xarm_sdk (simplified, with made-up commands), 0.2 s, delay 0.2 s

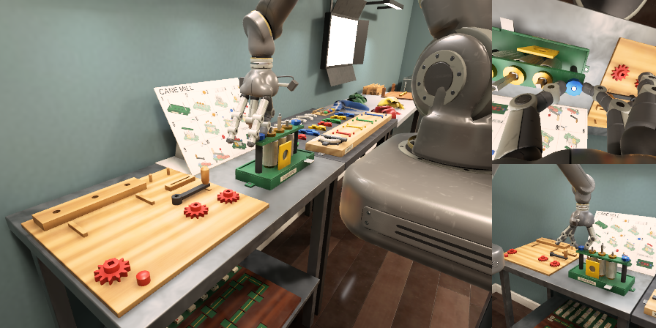R 536 -147 155, 0 1 -100, -23 97 1, 26, tips 0 -25 175, 30 116 164, 0 24 177, -30 116 164. Base. Camera 25 496 384, 61 -70 -37, -75 -66 0
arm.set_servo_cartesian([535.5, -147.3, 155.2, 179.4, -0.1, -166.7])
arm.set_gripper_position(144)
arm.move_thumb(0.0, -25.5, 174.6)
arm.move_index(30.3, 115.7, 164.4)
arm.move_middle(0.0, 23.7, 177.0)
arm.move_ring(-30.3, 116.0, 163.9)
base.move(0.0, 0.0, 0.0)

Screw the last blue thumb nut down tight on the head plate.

arm.set_servo_cartesian([535.8, -146.8, 156.0, 179.5, 0.2, -207.7])
arm.set_gripper_position(62)
arm.move_thumb(0.0, 9.3, 157.1)
arm.move_index(30.3, 103.6, 172.4)
arm.move_middle(0.0, -27.4, 145.2)
arm.move_ring(-30.3, 103.2, 172.5)
base.move(0.1, 0.0, 0.0)
